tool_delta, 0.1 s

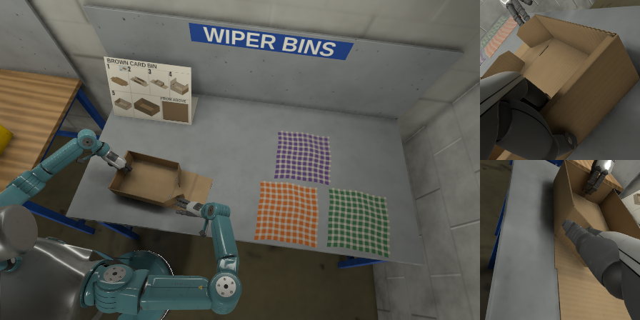R -149 1119 270, -11 98 -14, -78 0 62, 29, tips 55 104 75, 27 143 97, 5 153 103. L -500 1123 490, -3 100 1, -93 -3 37, 3, tips 16 -38 123, 19 -57 124, 4 -56 123. Base. Camera 1978, 4 90 44, 100 -5 0

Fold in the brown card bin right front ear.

R489517499500500500501t500500500i500500500m499501499 L500501508500501500497t500479491i501514494m500503499 B500500500
